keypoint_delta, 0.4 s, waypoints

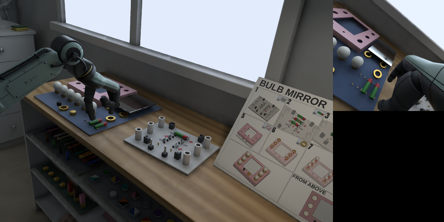R -183 424 847, 0 100 0, 68 0 73, 35, tips 19 19 149, 20 93 150, 8 53 89, -13 49 79. Base. Camera 498, 4 43 90, 100 -9 0

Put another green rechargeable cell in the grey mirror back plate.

R489539512497500497504500503t500500500i500500500m500500500r500500500 B500500500
